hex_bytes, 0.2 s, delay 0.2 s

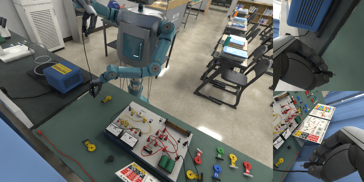R -227 248 674, -27 89 -36, 80 0 -60, 5, tips 15 36 124, 24 56 125, 7 57 125. L -240 670 656, -17 89 -42, 92 0 -38, 5, tips 15 -37 124, 24 -56 126, 6 -58 125. Base. Camera 793, 6 68 73, 100 -8 0

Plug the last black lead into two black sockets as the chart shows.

8F679293F81F80183AFFF80080080080080080080080080081590068B7E27FF7C4FFF800800800800800800800800800800800800
